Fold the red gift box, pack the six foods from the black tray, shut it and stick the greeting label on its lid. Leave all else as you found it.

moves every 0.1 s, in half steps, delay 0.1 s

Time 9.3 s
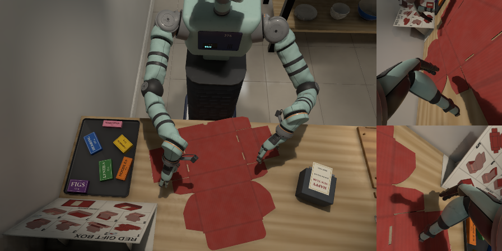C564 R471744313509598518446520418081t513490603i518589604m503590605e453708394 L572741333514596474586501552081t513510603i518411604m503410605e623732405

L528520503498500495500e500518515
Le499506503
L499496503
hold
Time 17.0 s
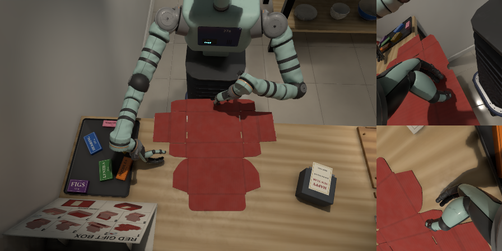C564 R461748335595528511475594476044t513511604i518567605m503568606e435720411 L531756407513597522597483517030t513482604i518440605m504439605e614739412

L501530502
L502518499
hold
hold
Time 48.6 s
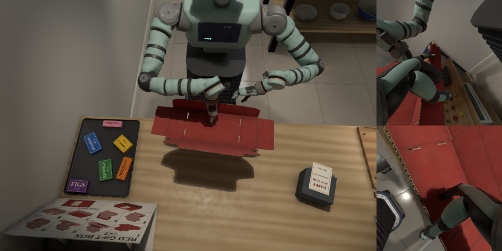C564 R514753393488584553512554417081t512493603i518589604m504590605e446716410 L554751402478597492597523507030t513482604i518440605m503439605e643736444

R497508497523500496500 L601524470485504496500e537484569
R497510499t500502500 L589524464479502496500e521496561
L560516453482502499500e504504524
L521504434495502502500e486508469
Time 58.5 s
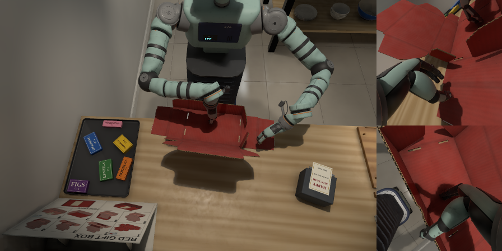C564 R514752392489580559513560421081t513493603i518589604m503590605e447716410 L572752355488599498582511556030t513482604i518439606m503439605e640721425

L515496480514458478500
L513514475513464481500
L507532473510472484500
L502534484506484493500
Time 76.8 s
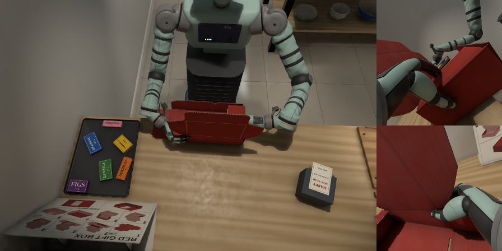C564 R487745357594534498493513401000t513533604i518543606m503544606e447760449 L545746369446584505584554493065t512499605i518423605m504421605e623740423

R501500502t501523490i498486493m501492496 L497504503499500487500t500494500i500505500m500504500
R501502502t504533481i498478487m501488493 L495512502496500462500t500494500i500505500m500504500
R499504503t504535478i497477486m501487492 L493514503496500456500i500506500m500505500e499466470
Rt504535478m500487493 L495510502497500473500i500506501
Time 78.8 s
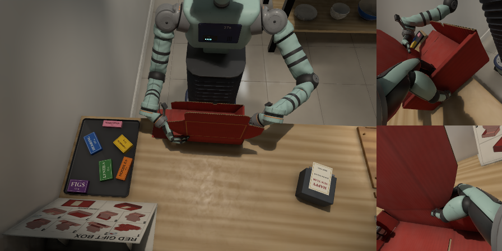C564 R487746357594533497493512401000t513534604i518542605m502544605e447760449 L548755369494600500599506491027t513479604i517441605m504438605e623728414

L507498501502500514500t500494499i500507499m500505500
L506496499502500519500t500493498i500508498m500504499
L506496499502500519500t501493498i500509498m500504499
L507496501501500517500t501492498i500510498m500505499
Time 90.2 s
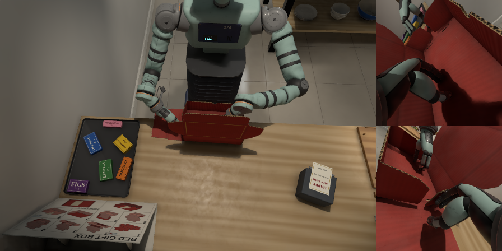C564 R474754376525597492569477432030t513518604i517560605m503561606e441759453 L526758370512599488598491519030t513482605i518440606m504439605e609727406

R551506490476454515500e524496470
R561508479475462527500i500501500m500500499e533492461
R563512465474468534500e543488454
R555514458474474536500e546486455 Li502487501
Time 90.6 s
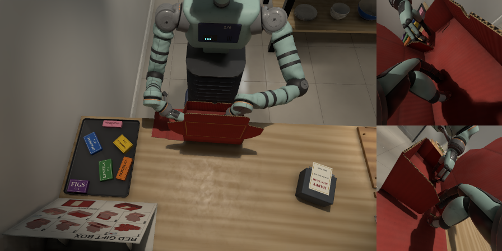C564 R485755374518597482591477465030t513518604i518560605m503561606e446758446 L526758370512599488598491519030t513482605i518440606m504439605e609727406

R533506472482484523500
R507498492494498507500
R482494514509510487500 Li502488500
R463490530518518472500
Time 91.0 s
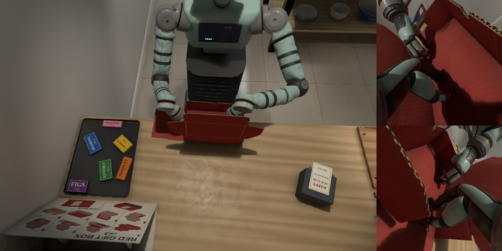C564 R493757368504596471597490479030t513518604i518560605m503561605e452757441 L526758370511599488598491519030t513482605i518439606m504439605e609727406

R448486535519520469500m500500501
R437486531517516470500e463506534
R420488523513512475500e458502530
R412490518509508481500e452496526
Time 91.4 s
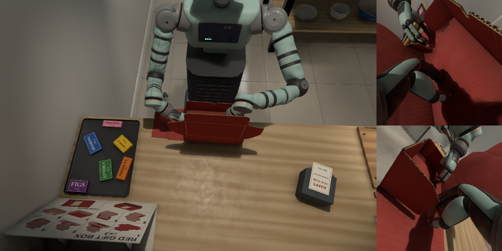C564 R481755375524596483588471463030t513518604i518560605m503561606e442759450 L526759370511599488598491519031t513482605i518439605m504439605e609727406

R441494511505504487500
R479496503
Li501488502
hold
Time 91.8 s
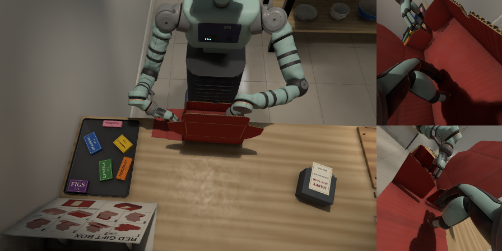C564 R471754377531594485585465460030t513518604i518560605m503561606e438758452 L526759370512599488598491519030t513482605i518439605m504439605e610727406

hold
hold
R497500499
R497502499 Li502488501
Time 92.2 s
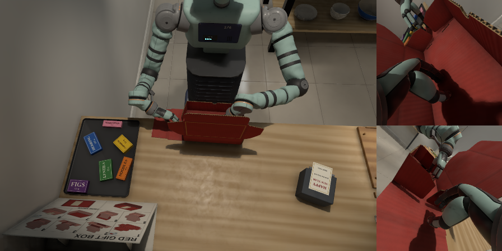C564 R471754377531594485585466460030t513518604i518560605m503561606e438758452 L526759370511599488598491519030t513482605i517440605m504439605e609727406

hold
hold
hold
R461496540496500491500t500494500i500506500m500506499
R421494577491502480500t500489500i500512500m500511499e468516585
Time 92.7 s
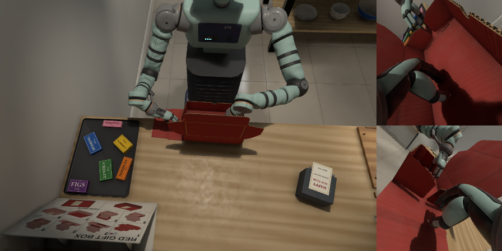C564 R470754378532594485585465460030t513518604i518561605m503561606e436759456 L526759370511599488598491519030t513482605i518440605m504439605e609727406

R407494590487502475500t500484500i500516500m500516500e471514596 Li502488501
R408502588487500475500t500487500i500513500m500513500e476508594
R405526578485500467500e489508584
R407552562482500460500t500496500e503508565
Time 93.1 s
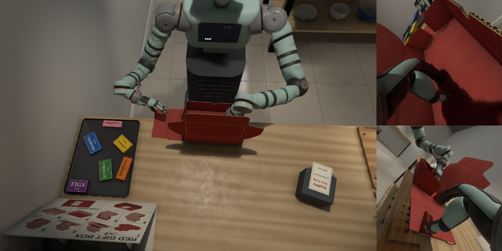C564 R452753395546586477577449463059t513504604i518576606m503576605e432761472 L526759370512599488598491519030t513482605i518440605m504439605e609727406

R429582538482500460500e517510532
R465598516484500465500e527512501
R519584498489500476500e544518487
R558552487494500487500e557522485
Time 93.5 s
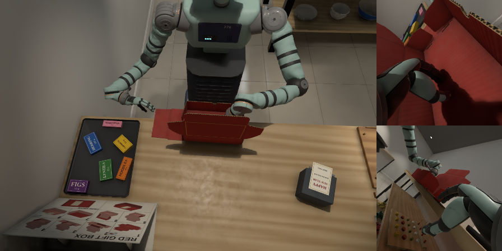C564 R439771403570563466556422472066t513500604i518579605m503579605e438764479 L526759370512599488598491519030t513482605i518440605m504439605e609727406

R552488488501496502500 Li502487502
R527428492506494513500
R518408492506492513500
R521408488505490511500e467486480
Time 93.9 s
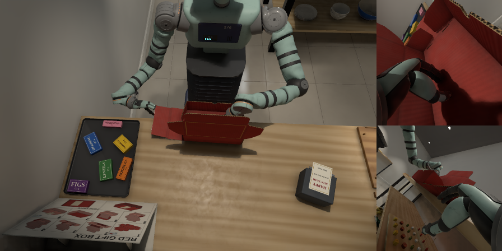C564 R448768401570564468558423473066t513500604i518579605m503579605e440765479 L526758370511599488598491519030t513482605i518440606m504439605e609727406

R527410481503488507500e469484466
R532412474502488505500e471482456
R542422466501488502500
R551434457499488498500 Li503486500
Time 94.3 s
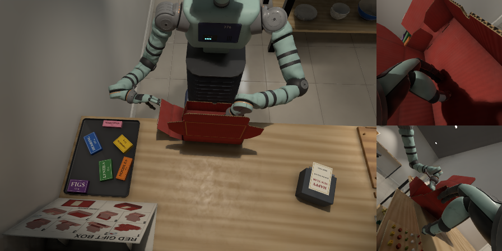C564 R455747396567570476566429477066t513500604i518579605m503578605e432761469 L526758370512599488598491519030t513482605i518440606m504439605e609727406

R557446452498490496500
R563456450498490495500
R567470448497490493500e539494434
R568484452497490493500e549496438 Li502486501
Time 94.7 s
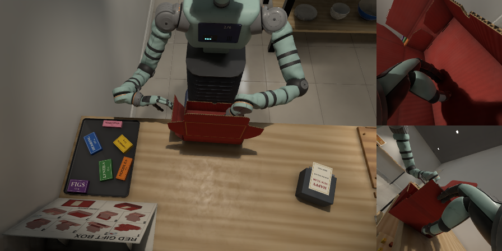C564 R466737387571568481566427482066t513500604i518578606m503579605e434758458 L526759370512599488598491519030t513482605i518440605m504439605e609727406

R566496457499492494500
R561504466498492496500
R553514476500494504500
R543524487503496516500i499502499
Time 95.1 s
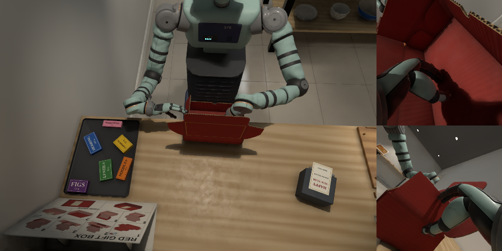C564 R481735377575565487564424488066t513500604i518578605m503579605e443757447 L526759370512599488598491519031t513482605i518439605m504439605e609727406

R530530493504496529500
R517532494505496540500i499501500e491486480
R507530497504494544500i500500501e482478475 Li502487502
R499528498507494545500m500497500e473474475
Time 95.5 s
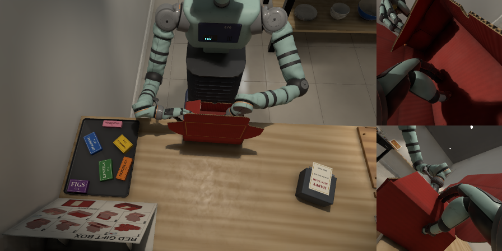C564 R488742375561579491578439489068t513500604i517580605m503581605e444755443 L526759370512599488598491519031t513482605i518439605m504439605e609727406

R493526499507496545500i500498500e474474477
R492524501505498540500m500496501
R496514500502500523500i501497500
Rm500496501 Li501487501
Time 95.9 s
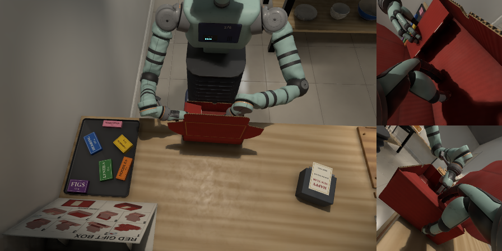C564 R487749375532595497594468490068t513500604i517580605m503580605e439750438 L526758370511599488598491519031t513482605i518439606m504439605e609727406

hold
Ri500497500
Rt500504500i500498500m500499500 Li502488500
R506498499501500497500t500506500i500499500m500500499
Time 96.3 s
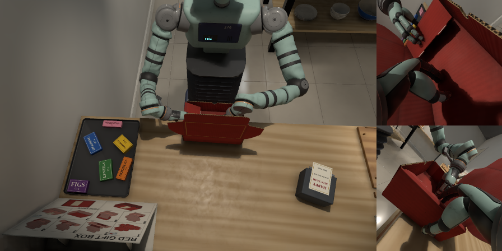C564 R486749375529596497595471490066t513500604i518579605m503579606e439750438 L526758370511599488598491519031t513482605i517439606m504439605e609727406

R515494500500500496500
R515498500499500498500t500505500m500501500
R511504500500500504500t500505500
R506506499501500508500t500505500
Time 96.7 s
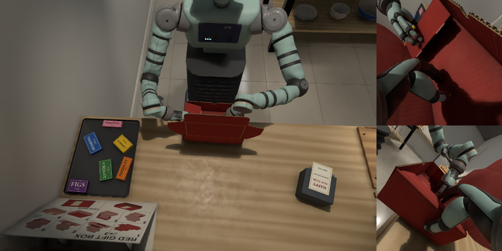C564 R489749375530595497595470490060t513506604i518578605m503579605e440750437 L526759370511599488598491519030t513482605i518439605m504439605e609727406

R504506500502500510500t500501500i500498500m500499500
R503508501500500511500t500506500i499493501m500496500
R500510500500500511500
R497510499500500511500t500507500
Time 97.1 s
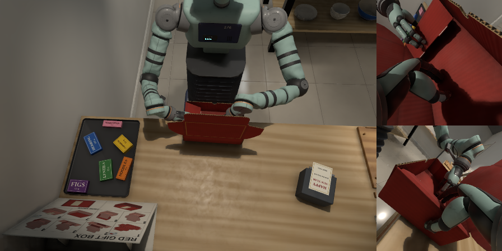C564 R489751375522598497597478490054t513509604i518575606m503577605e440749436 L526759370512599488598491519030t513482605i518439605m504439605e609727406

R497510499501500513500t500507500i500495500m500498500
R496508500503500512500m500498500
R494508501503500512500t500506500i500496500m500498500
R494510501501500513500i500495500m500497500 Li502488502
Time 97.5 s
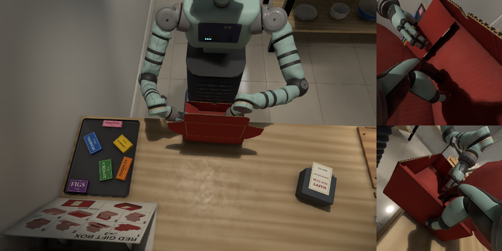C564 R488753375513599499599487490047t513514604i518572605m503575605e438747435 L526759370512599488598491519031t513482605i518439605m504439605e609727406

R494510501500500515500t500505499i500495500m500497500
R492510501500500515500t500504499i500495500m500497500
R492508501501500513500t500505499i500495500m500497500e502496495 Li502488501
R492504501502500504500i500495500m500497500
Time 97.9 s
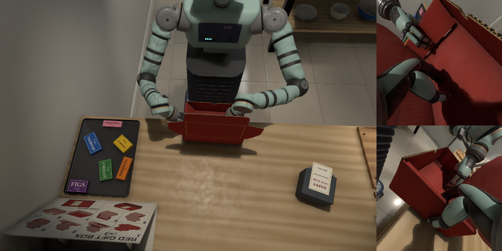C564 R487755375503600499599497490039t513519604i518569605m504572605e437746434 L526758370511599488598491519030t513482605i518439606m504439605e609727406

R491500500499500494500t500503500m500497500
R491500500500500489500t500503500i500495500m500497500 Li502489501
R494500501499500492500
Rt500502500i500494499m500498500
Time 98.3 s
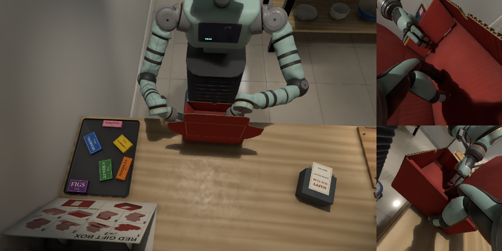C564 R486756375508600499599492490032t513523604i518567606m504568605e437747435 L526758370511599488598491519030t513482605i518439606m504439605e609727406

Rt500503500i500494499m500497500
Rt500504499i500493499 L498498501500500500500
R498498501t500505499i500492499m500497499 Li502489500
Rt500507498i499492499m500497499
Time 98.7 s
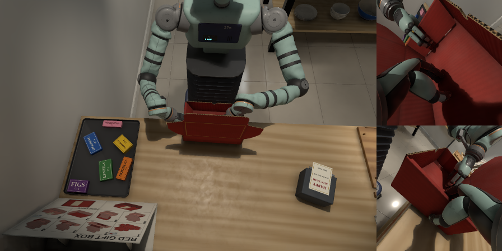C564 R485756375508600499599492490028t513524603i518564605m504566605e437748436 L526758370510599488598492519034t513482605i519432607m504439605e610727406

Rt501508498i499492499m500497499 Li500501499
Rt501509498i499492499m500497500 Li499503500
Rt501510498i500492499m500497500 Li499505500
R505494502501500502500t501511497i500492498m500497500 Li499505500
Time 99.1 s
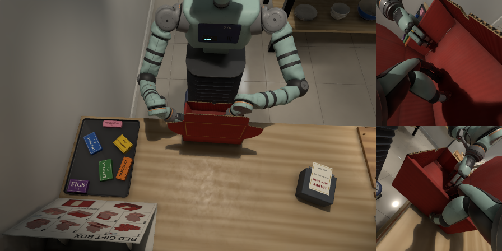C564 R485756375508600499599492490022t513527603i517561605m504562604e437748436 L526758370511599488598491519034t513482605i519433606m504439605e610727406

R509492505502500504500t501512497i500490498m500496500 L503504501i499506500
R509492505501500506500t501513496i500489498 L503506501i500505500
R505496502500500511500t501515495i500488497m500495499 Li500504500
R503498501501500506500t501517494i499487497m500495499
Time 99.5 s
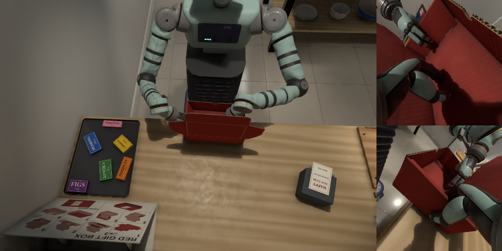C564 R486755376502600500599498489021t513527604i518560605m504561605e437746434 L525758370511599488598492519031t513482605i518438606m504439605e610727406

R501498502500500496500t501518493i499486496m500494498 Li500503499
R498496501500500489500t501519493 Li500504499
R498496501499500487500t502520492i500485496m500494498
R496496502498500486500
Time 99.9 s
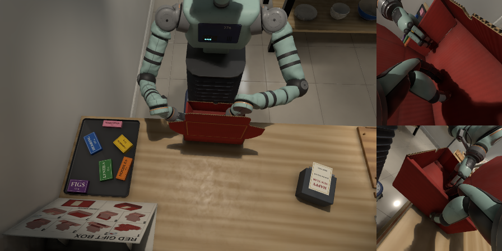C564 R486756376507600500599493489020t513528604i517560605m503560605e437747435 L526759370511599488598492519031t513482605i518439605m504439605e610727406

R495496502496500482500t502521491i500484495m500493498
R493494503498500481500t502521491i499483495m500492498
R493494503499500483500t502521491i499482494m500491497
R495494502499500487500t502520491i499481494m500491497
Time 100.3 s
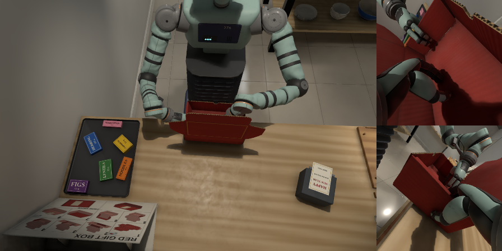C564 R485755376520598498597479490014t513532602i518558605m503559605e438750438 L525758370511599488598492519030t513482605i518440605m504439605e610727406

hold
Rt502519491i499482494m500492497 Li500501501
Rt503520490m500496499
R501494502t503522489i499485494m501495499
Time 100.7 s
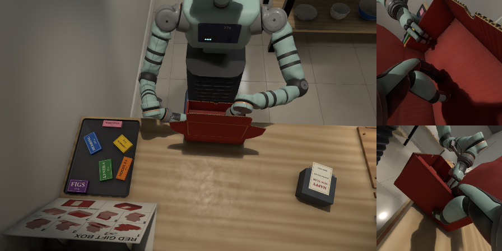C564 R485755376524597498597476490004t513536602i517552604m504553603e438751440 L525758370511599488598492519030t513482605i518441605m504439605e610727406

Rt503523488i500484494
Rt504524487i500482493m500494498 Li500499501
R503498501500500500500t503522489i500483494m500494498
R505504502500500504500t502517493i499487496m500496499
R507508501501500506500t501512495i500491497m500498499e511502495 Li500498500
R507512501501500508500t501507497i500495498m500499500e514504496
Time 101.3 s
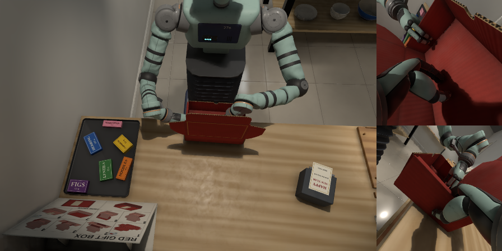C564 R485756376522598498597478489004t513535602i518551605m504553604e438751439 L526758370511599488598492519029t513482605i518442606m504439605e610727406

R507518501501500508500t500504499i500497499m500501501 Li500497500
R507522501t500502500i500499500m500502501
R507520501m500501500 Li501496500
R504516500
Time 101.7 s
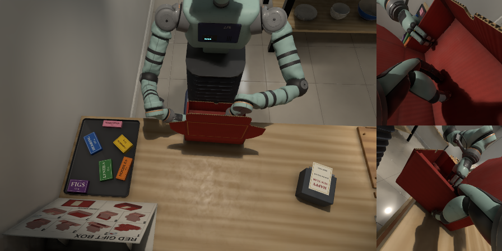C564 R486759376517598498598483489007t512533603i518551605m503554604e439751439 L526759370511599488598492519029t513482605i517442605m504439605e609727406

R503514501t501503499 Li501495501
Ri500500499m500501500
Rt501503499
Ri500499500
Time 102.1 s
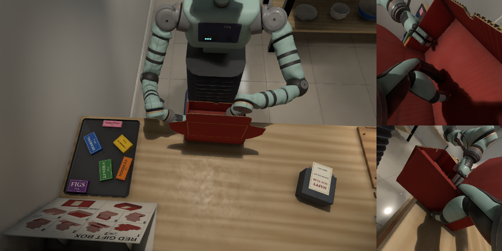C564 R486759376518598498598482489009t512531604i518552604m503555604e440751439 L526759370511599488598492519030t513482605i517440605m504439605e610727406

Rt501507498i500497499m500499500 Li501496501
Rt502512496i499494499m500497500 Li501495501
hold
Ri499495498 L501500502
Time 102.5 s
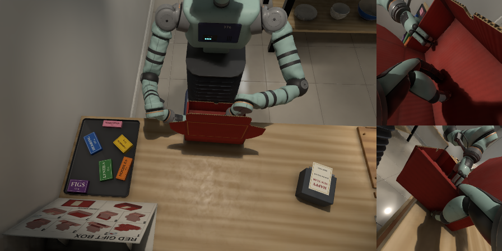C564 R486759376518598498598482489007t512532603i518550604m503553604e440752439 L526759370511599488598492519030t513482605i518440605m504439605e610727406

R504506500500498504500t502516494i500492497m500498499 L501458502502498504500
R506498499502498510500t502517493m500498499 L504406500504494509500
R506492499501498513500t502517493i500490497m500497499 L522384501503492512500i500501500
R504484500500498511500i499488496m500496499 L547388507504492514500i499503499
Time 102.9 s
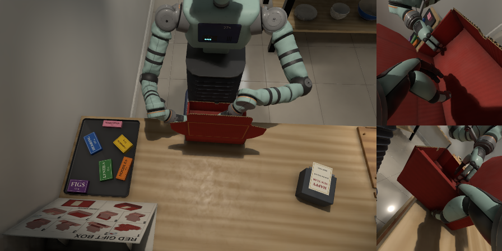C564 R486759375512599499599488490005t513535603i518551605m503553604e439750437 L528743370506599490597497523032t513482605i518436606m504439605e613718404

R497484497501498508500i499487495m500495498 L581416514505492515500e573466526
R488492492500498504500 L611448518504492514500e594486554
R490496493 L625468519506494513500i500501500e602490570
L626474518506494513500e596486582
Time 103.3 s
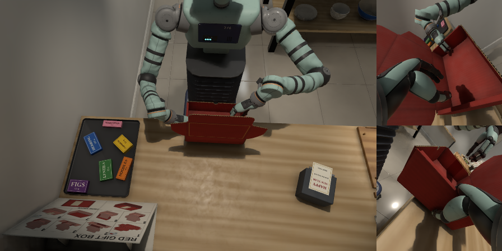C564 R485757374509600499599491492004t512535603i517551605m503552604e438747435 L546730373497600492596506528031t513482605i517439605m504439605e628714410

L626476516505492511500e589482590
L622476518505492511500e576478591
L583484513
L531492506
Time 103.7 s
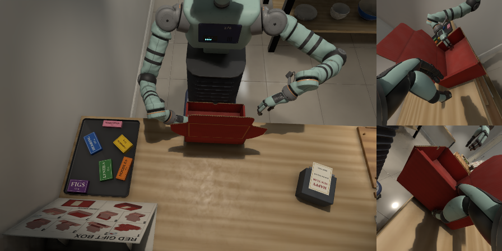C564 R485757374509600499599491492004t512535603i517551605m503552604e438747435 L572725376487599495593514533030t513482605i518439605m504439605e648710430

L504496500502500499500
hold
hold
B506498501
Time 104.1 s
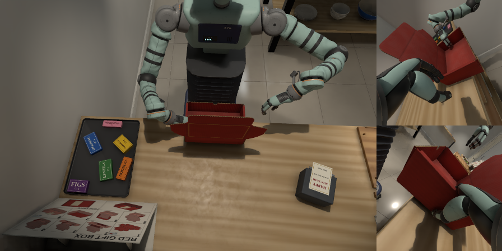C564 R485757373509600499599491492004t512535603i517551605m503552604e438747435 L573725376487599496593513533030t513482605i518439605m504439605e650709433

B519492502
B533487502
B543483503
B546482503
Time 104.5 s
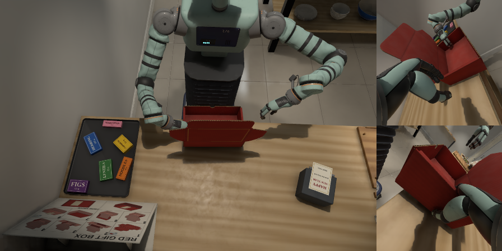C564 R480757361509600499599491492005t512535603i517551605m503553604e432747421 L569725365487599495593513534030t513482605i518439605m504439605e643709421

B542484503
L502494510 B532487503
B519492502
Rt506515494m501493498
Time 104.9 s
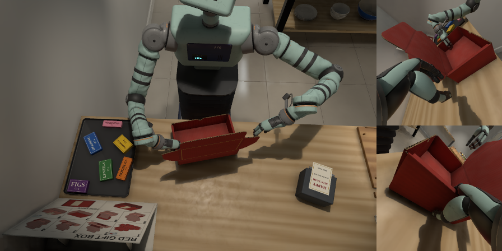C564 R473758345509600500599491493005t510535603i517550605m503554605e425747407 L562725350488599496593513535030t513482605i518439605m504439605e638708409

R504492509
hold
hold
hold
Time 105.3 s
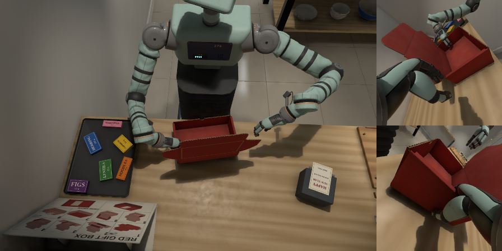C564 R474757347509600499599491493005t512534603i517550604m504553605e426747407 L563725351488599495593513535030t513482605i518439605m504439605e637709408

hold
hold
hold
hold
